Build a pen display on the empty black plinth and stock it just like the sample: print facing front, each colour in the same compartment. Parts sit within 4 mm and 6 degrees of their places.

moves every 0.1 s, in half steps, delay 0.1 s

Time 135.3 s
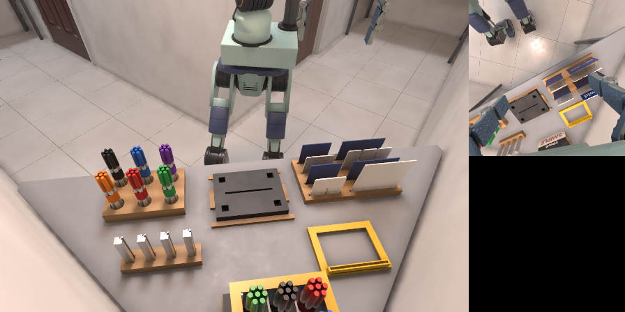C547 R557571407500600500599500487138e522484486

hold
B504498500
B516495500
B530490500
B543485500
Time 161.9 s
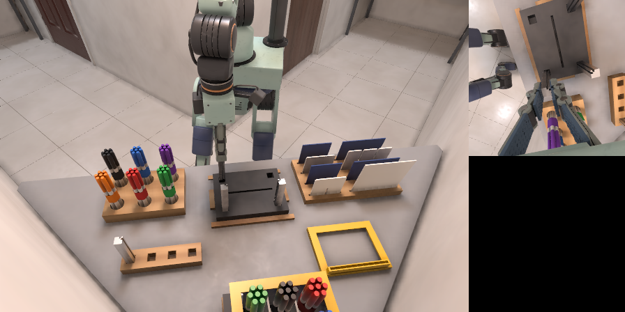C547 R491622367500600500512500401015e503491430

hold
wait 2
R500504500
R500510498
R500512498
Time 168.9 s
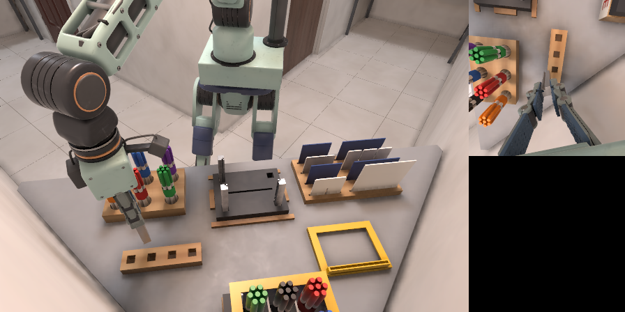C547 R453614320500600500549500413015e484519397

R534482525500462500500
R534484523502464500500
R534482525502462500500
R534482525500462500500
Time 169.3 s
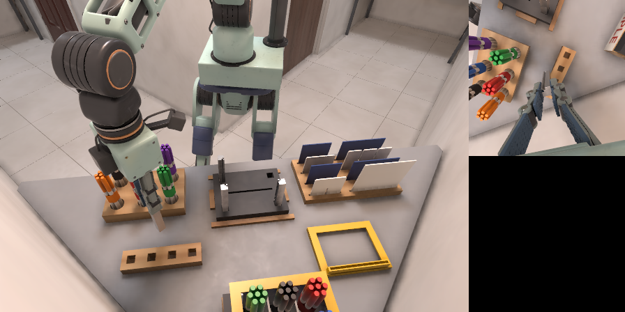C547 R460611325500600500572500430015e487511403

R533484525500464500500
R536484524502462498500
R534484525502462500500
R533482525500464500500
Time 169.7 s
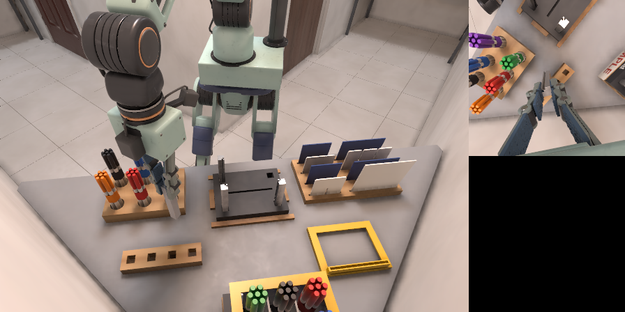C547 R467608330500600499587500451015e489505409

R534482525500464500500
R534484525502462500500
R534484525502462500500
R534484525502462498500
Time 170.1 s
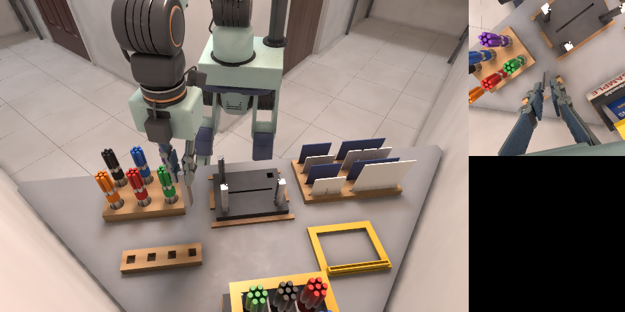C547 R475604336499600500598500480015e491500415

R534482525500462500500
R534484525500464500500
R534484525502462500500
R534484525502462500500
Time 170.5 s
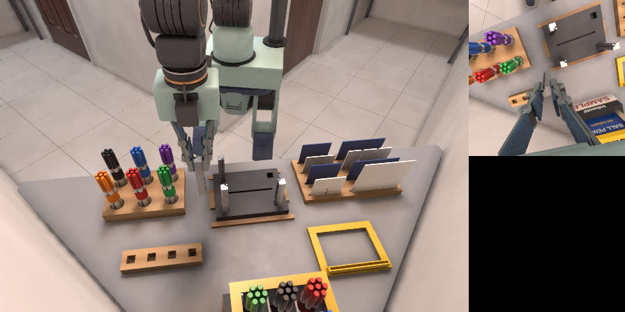C547 R483600341500600499600500508015e492496421

R534484525500462500500
R534484525500464498500
R534486525502464498500
R534488525502462500500
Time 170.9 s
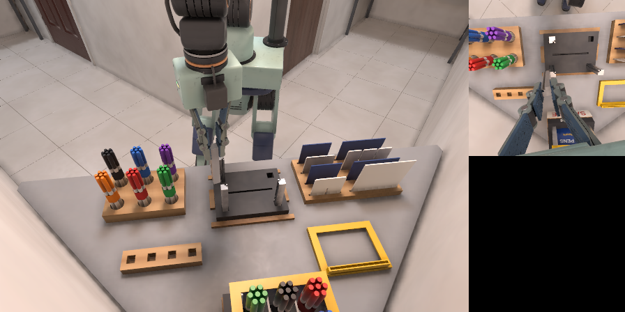C547 R490597347500600499593500536015e494493427

R534490525500462500500
R534490525500462500500
R534490525502462500500
R534492523502464500500
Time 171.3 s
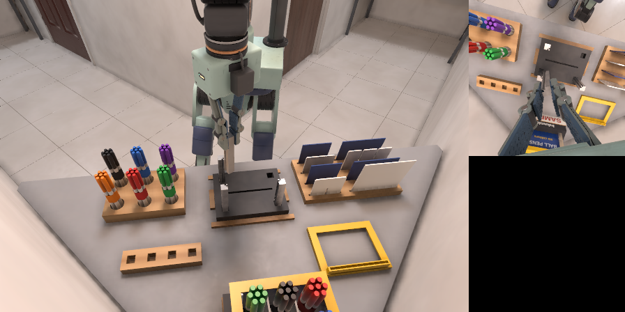C547 R498595352500600499579500561015e495490432

R534494525500464500500
R533496525500464500500
R534498525500462500500
R534500523500462498500
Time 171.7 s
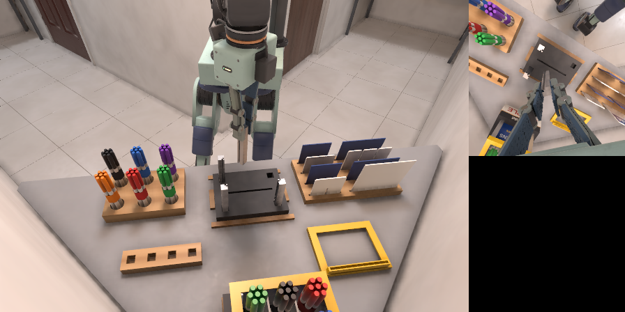C547 R505594358500600500559500581015e497488437

R534504525502462498500
R534506525500464500500
R534510525500464500500
R533514525500464500500
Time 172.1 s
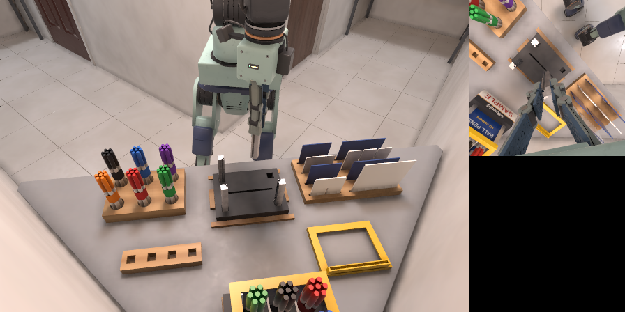C547 R513595363500600499534501594015e498487441

R532522523500462500500
R534530523500464500500
R534546523500464500500
R530566523502466500500
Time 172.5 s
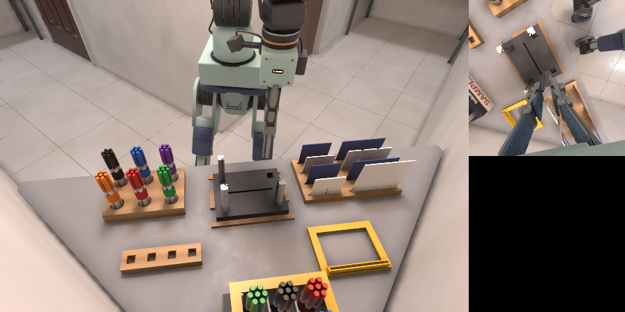C547 R520601368500600499507501600015e499487442

R523578518502474500500
R516580512500482498500
R509564507
R503542504498498500500
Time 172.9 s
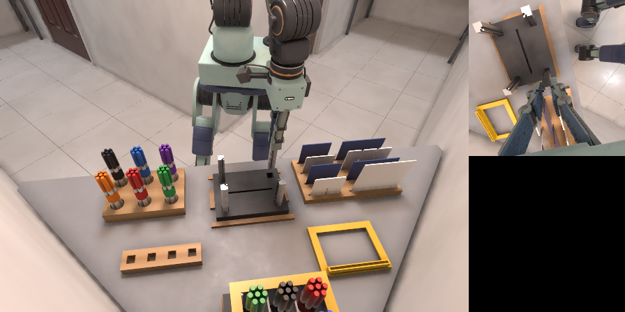C547 R525617371500600500489500599015e500489434

R500522500
R500510498500500500500
hold
R500500500
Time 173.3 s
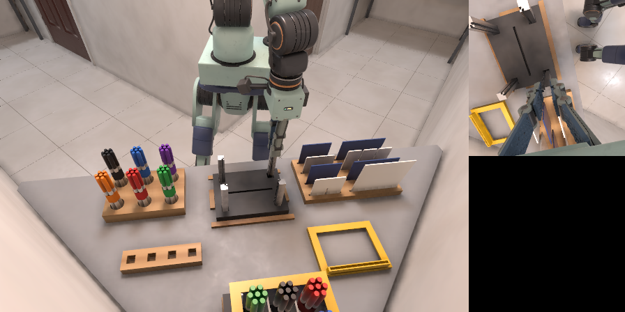C547 R525622371500600500488500599015e500491430

hold
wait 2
R500504500
R500510500
R500512498
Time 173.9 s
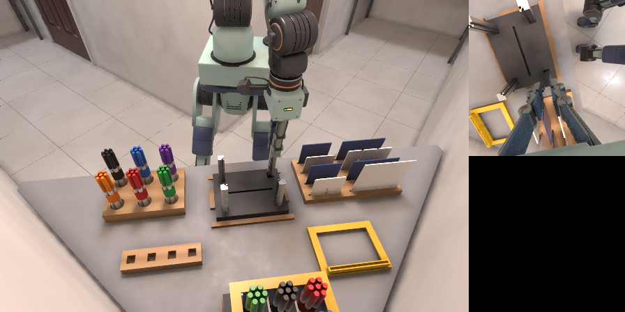C547 R525622371500600500489500599015e500491430

R502512498
R502518500
R500524502
R500522500
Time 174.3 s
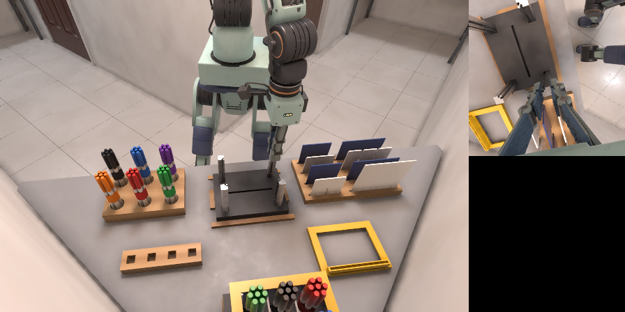C547 R525626371500600500488500599015e501492427

R500516500
hold
hold
R500502500500500500513
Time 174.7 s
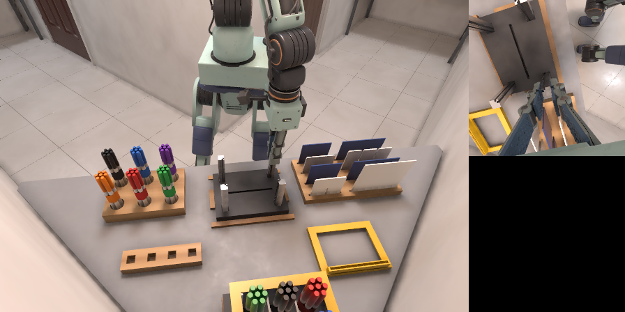C547 R525629371500600500488500599015e501494425

hold
hold
hold
R500498500
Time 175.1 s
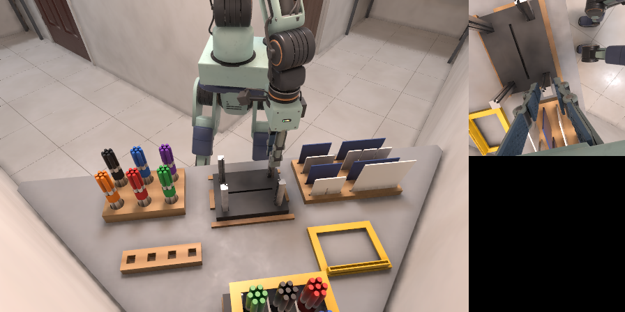C547 R525629371500600500488500599028e501494425

R500488500
R500474500
R500458500
R504448501500500500484
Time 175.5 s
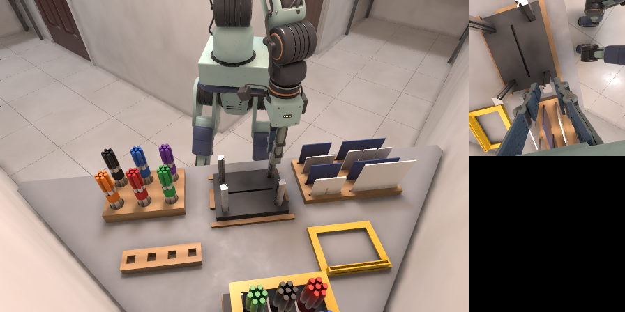C547 R525625371500600500488500599028e501493427

R519454505
R536468510
R561486516
R585498524
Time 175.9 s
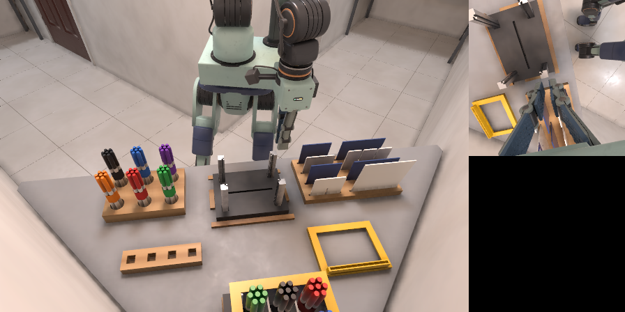C547 R530616373500600499489501599012e501490433

R598508528
R602510528
R602510528
R602510530
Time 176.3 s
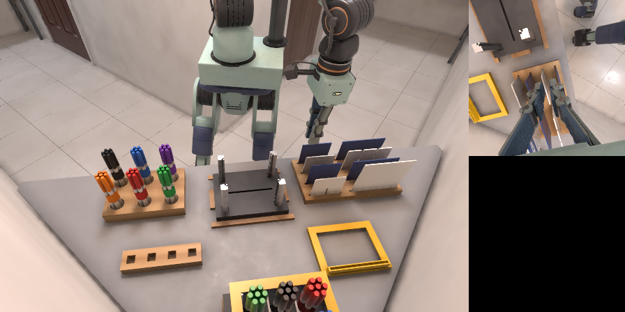C547 R552618379499600500489500599012e508491431

R602510530
R602510530
R600510528
R598512526
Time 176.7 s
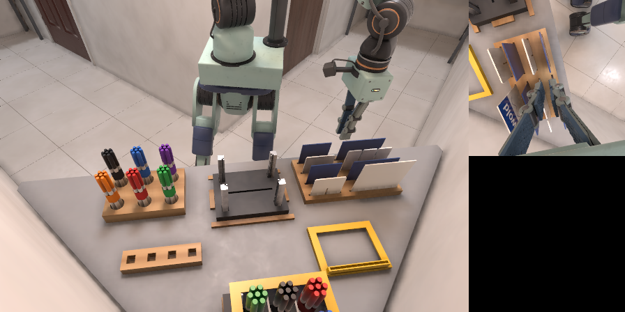C547 R574620385499600500488500599012e518495427

R581516521
R561520516
R532522509
R513520504
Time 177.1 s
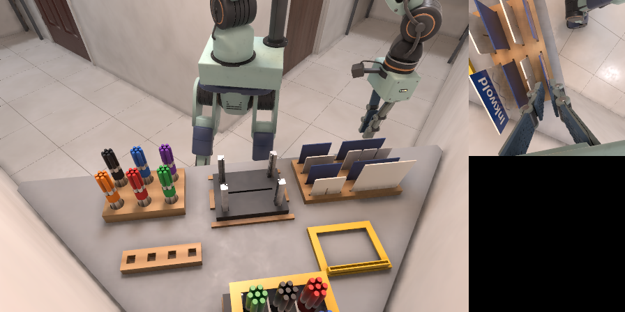C547 R590624389499600500488500599012e528500423

R502512502
hold
hold
hold
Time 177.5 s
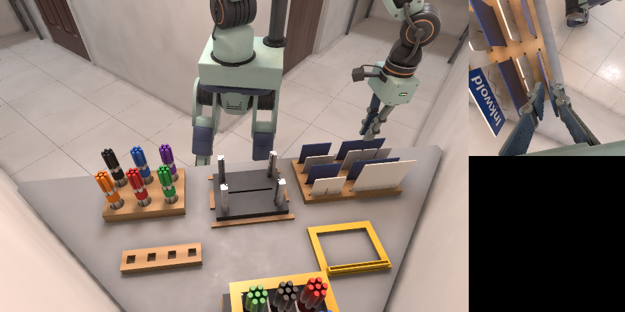C547 R591626390500600500488500599012e530502422

R500508500
R500518500
R500530500e517510495
R502534500e519514493
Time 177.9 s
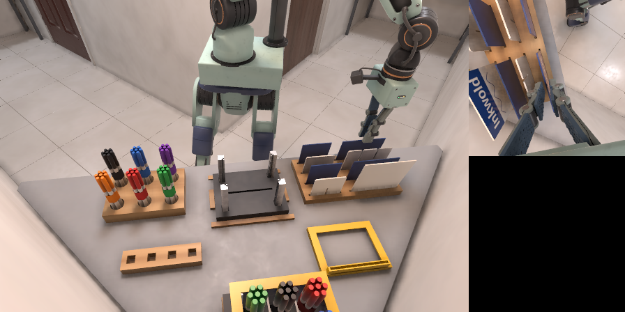C547 R591628390500600500489500599012e531502421

R502526500
R500516498
hold
hold
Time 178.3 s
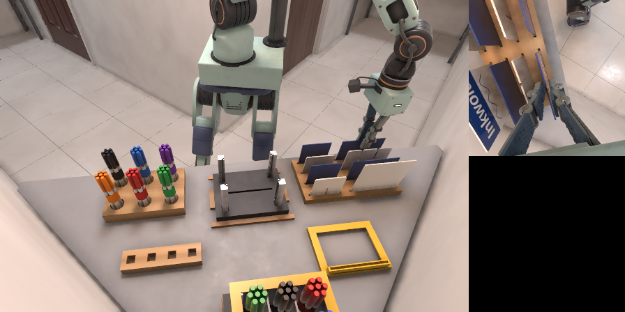C547 R591634390500600500488500599012e533505420

R500500500
R500500500500500500488
hold
hold
hold
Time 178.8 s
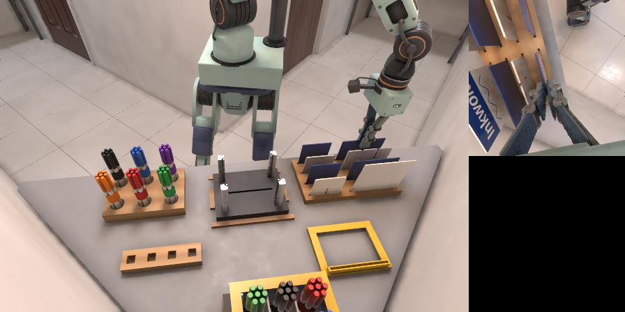C547 R591634390500600500488500599002e534505420

hold
hold
R500494500
R500484500
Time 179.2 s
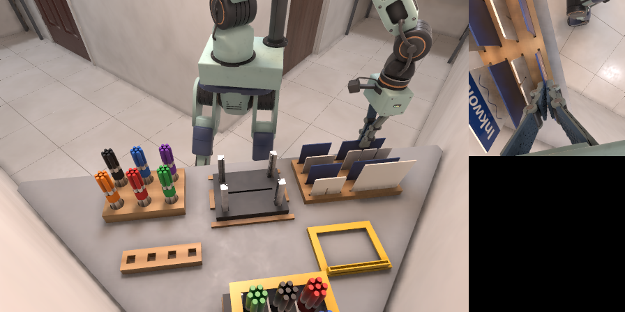C547 R591634390500600500488500599001e534505420

R500468500
R498450500
R494430499
R485414494
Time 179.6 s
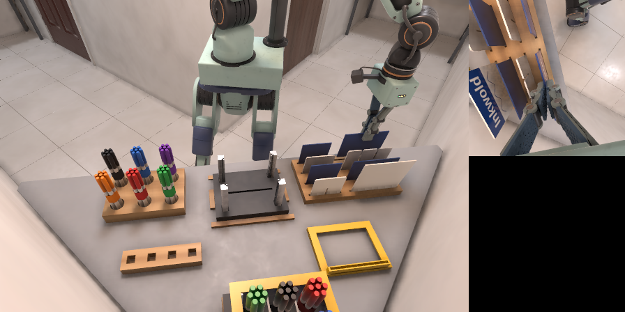C547 R591625390500600500488500599001e531502422

R468412491500500502500
R447420486
R426440482
R411464476
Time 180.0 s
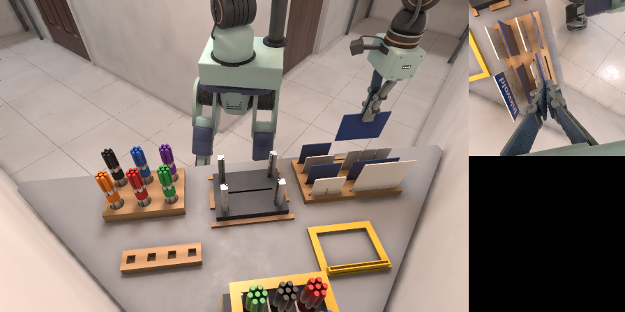C547 R582607387500600499488501599001e522494430

R400480474501500504500
R398488474
R396492475
R398492474
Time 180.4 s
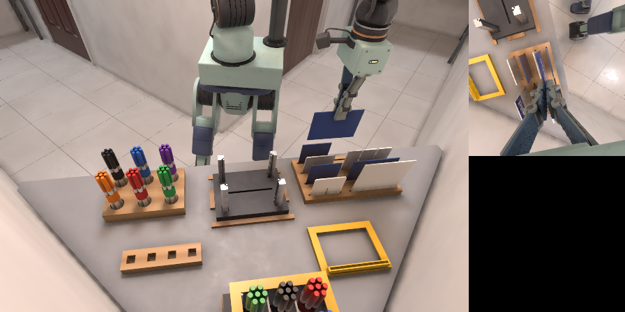C547 R561603382499600499488500599001e511489438

R396492473
R398492474501500504500
R398492474
R396492473499500504500
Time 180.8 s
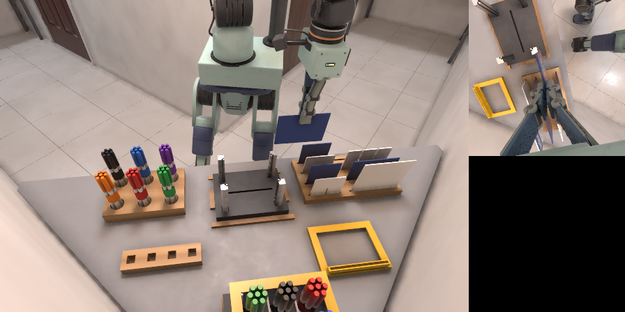C547 R538601376498600500488500599001e505487443

R400492474
R405492475
R416496479
R433506485
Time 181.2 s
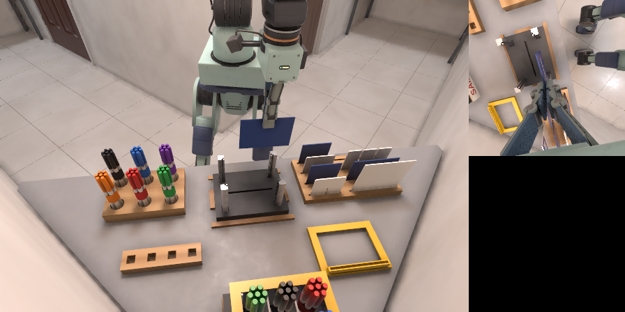C547 R516599371497600499488500599001e500486445

R456514489499500504500
R481518493
R496516499
R500508500500500500500
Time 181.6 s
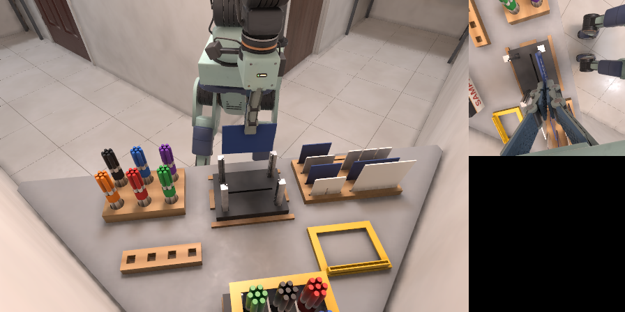C547 R508602369496600499488500599001e499486443

R500502500
hold
hold
R500504500
R500510502
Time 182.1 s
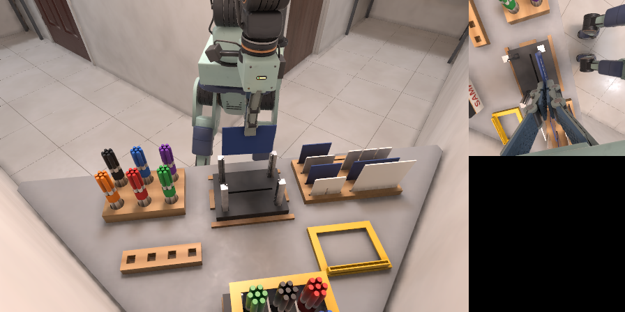C547 R508603369496600499488501599001e499487443

R502510502
R502508500
R502508500
R504508499
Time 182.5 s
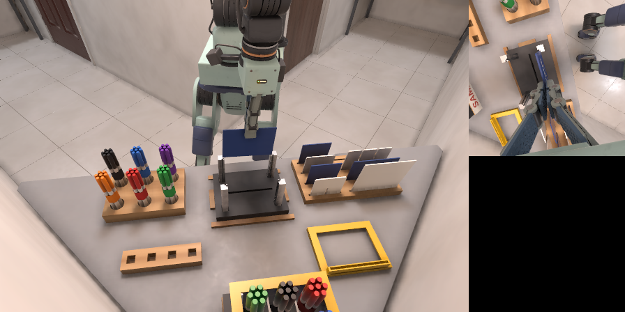C547 R509605369496600499488500599001e499487441

R502510502
R500510502
R500506500
hold
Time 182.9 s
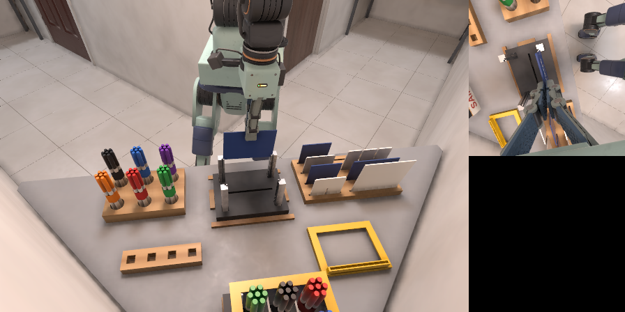C547 R509607369496600499488501599001e499487440

hold
hold
R498510500500500498500
R496522499501500496500
R494536499501500494500
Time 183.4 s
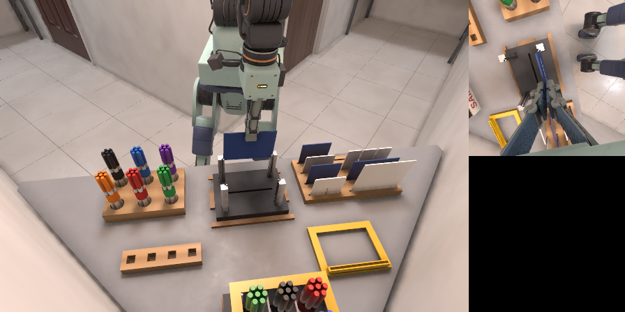C547 R509608369496600499488501599001e498487440

R496546499501500494500
R498552500499500496500
R498554500
R500552500
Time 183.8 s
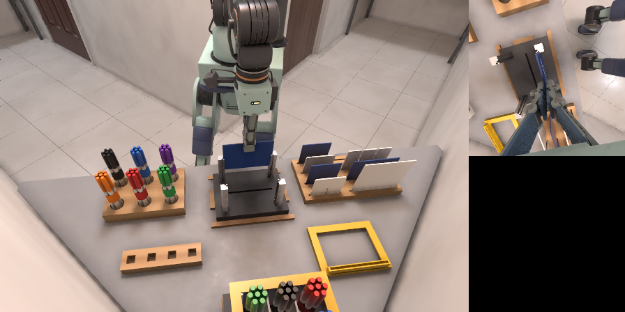C547 R508618369500600500488500599001e497490433

R500544500
R500532500
R500518500
hold
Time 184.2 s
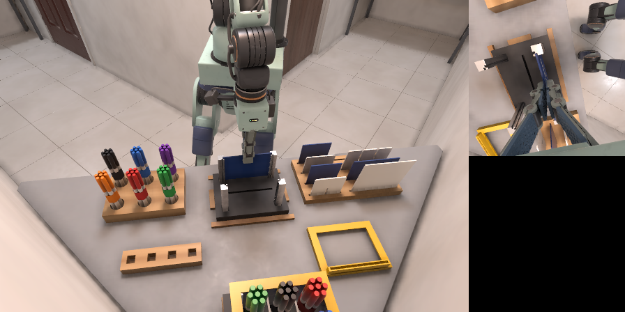C547 R508627369500600500488500599001e496493427

hold
hold
R500502500500500500510
R500502500500500500507
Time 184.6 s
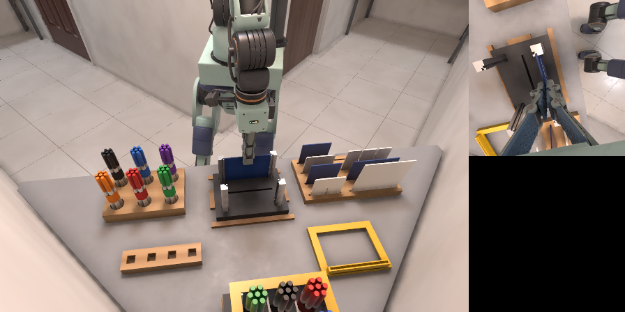C547 R508628369500600499488501599001e497493426

hold
hold
R500494500
R500482500
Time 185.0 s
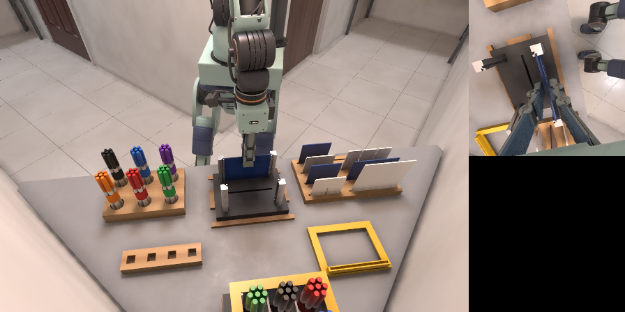C547 R508628369500600499488501599013e497493426

R500468500
R502456500
R510454500
R527462502
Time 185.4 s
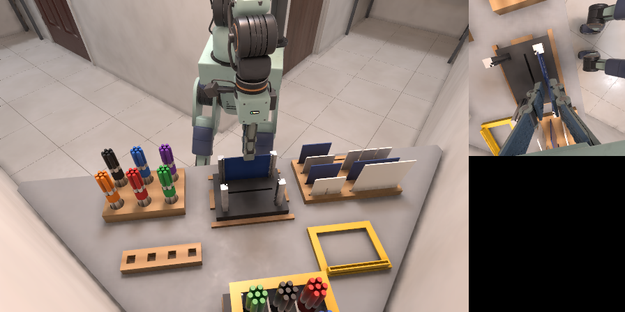C547 R508621369500600499488501599013e497491431

R551478502
R577490501
R594500503
R598504502
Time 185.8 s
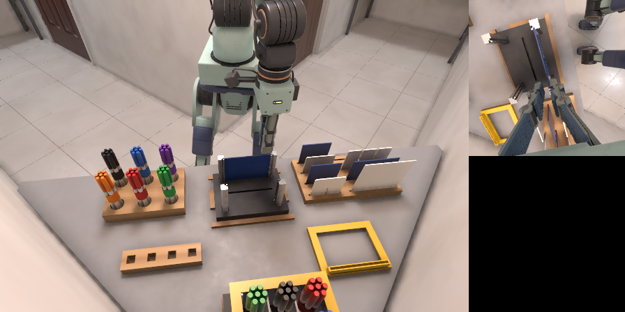C547 R521616369500600499488501599013e500490434

R600506502
R602508503
R602508503
R602506501
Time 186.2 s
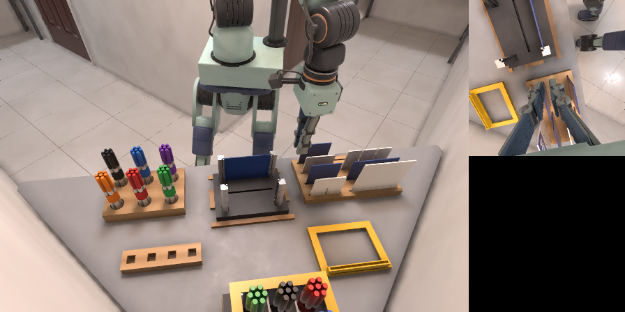C547 R543618370500600499488501599013e507492429

R600506502
R602506503
R604506503e553524479
R602508501e556526481
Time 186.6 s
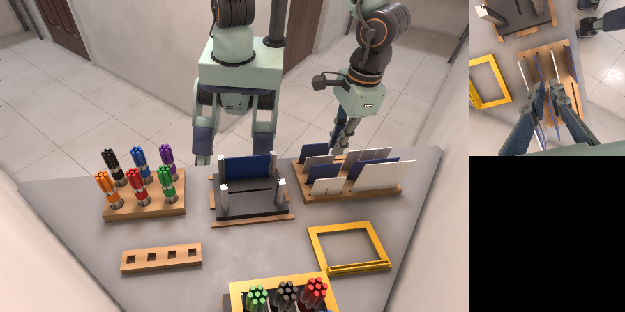C547 R565619370500600500488500599013e516497423

R598508502
R593508501
R580512503
R559518502
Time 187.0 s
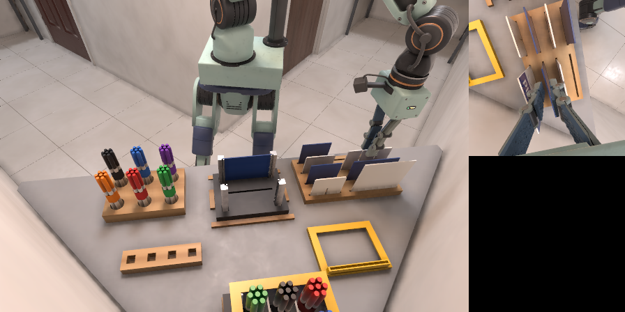C547 R587621370500600500488500599013e528503419

R536522500
R516522499
R504516499
R498506500
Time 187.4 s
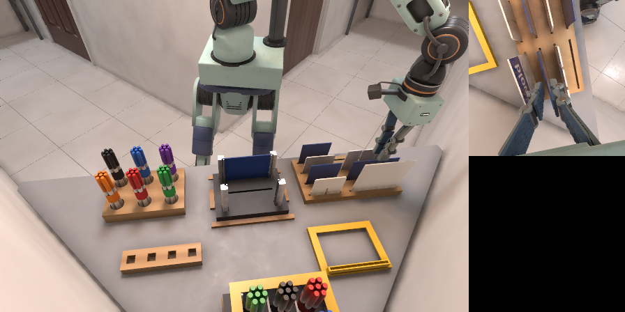C547 R593625371500600500488500599013e534508416

R498502500
hold
hold
R500508500
R500518500502500500500
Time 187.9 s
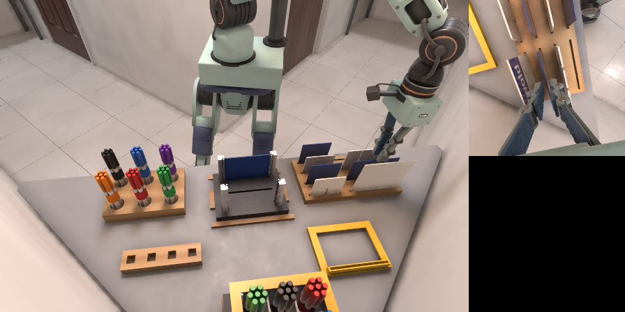C547 R593626371500600499488501599013e534508416

R500530500
R500534498
R500528500
R500516500
